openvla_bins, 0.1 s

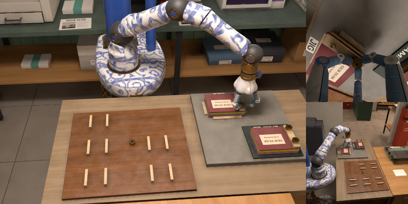R 367 15 1396, 0 76 65, 21 64 -74, 22, tips 0 -20 132, 19 7 133, -13 11 133. Base. Camera 995, 0 -75 -66

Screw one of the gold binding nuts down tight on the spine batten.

127 124 124 128 128 128 45 128 128 128 129 129 128 128 128 128 128 128 128
